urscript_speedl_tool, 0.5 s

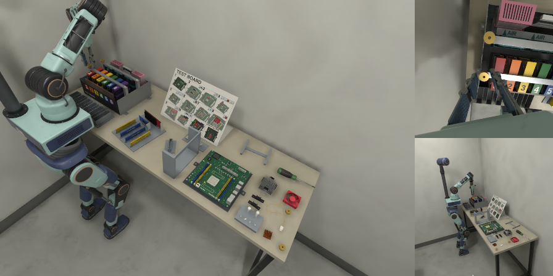R -642 819 1312, 0 100 0, 98 0 -20, 35. Base. Camera 1009, 8 73 68, 99 -11 0

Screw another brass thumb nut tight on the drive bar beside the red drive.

speedl(in_tool([-0.002, 0.000, 0.001, 0.00, 0.00, -2.19]), a=5)
rq_move(190)
set_base([0.000, 0.000, 0.000])
